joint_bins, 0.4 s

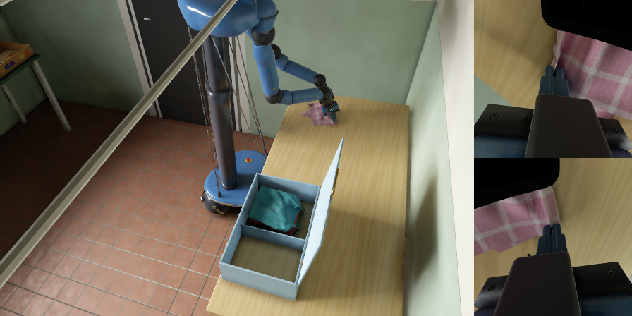R joints 1 2 81 -6 -62 -73, 524 -243 31, 37 -10 -92, 89 -25 38, 2. L joints -38 31 39 -11 -50 -62, 557 -120 29, 36 -10 -93, -89 25 -37, 2. Torso joints 787. Base. Camera -509 -1739 1469, 18 69 -70, 95 -32 -7

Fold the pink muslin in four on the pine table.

129 130 128 129 126 127 46 129 130 128 128 127 127 38 128 128 128 128
